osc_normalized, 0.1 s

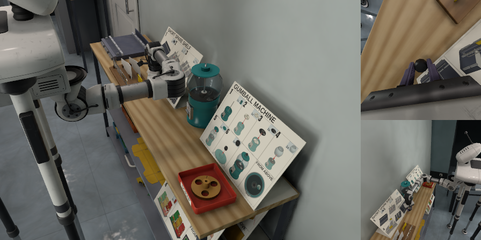R 664 315 75, 1 -1 -100, 61 79 0, 31. Camera 197 -964 909, 34 72 -60, 91 -42 0

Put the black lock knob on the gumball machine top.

[0.025, -0.039, 0.142, -0.011, 0.002, 0.110, 1.00]
